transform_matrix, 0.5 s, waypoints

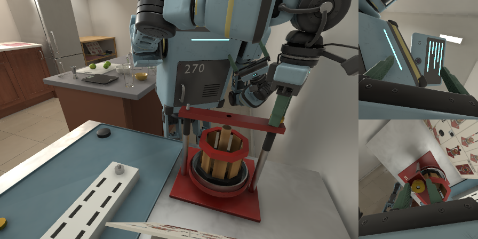R 550 -46 1149, 0 0 -100, 52 -85 0, 37. L 193 113 1234, -18 -58 79, 57 59 56, 110. Base. Camera 803 -381 1337, -81 30 -50, 33 94 3
right matrix: 0.854 0.521 -0.002 0.550 0.521 -0.854 0.003 -0.046 -0.001 -0.004 -1.000 1.149; gripper: 0.037
left matrix: 0.799 0.575 -0.177 0.193 -0.556 0.594 -0.582 0.113 -0.230 0.563 0.794 1.234; gripper: 0.110
base: 0.000 0.000 0.000

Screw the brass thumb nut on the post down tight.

right matrix: -0.058 0.998 -0.004 0.550 0.998 0.058 -0.001 -0.046 0.000 -0.004 -1.000 1.149
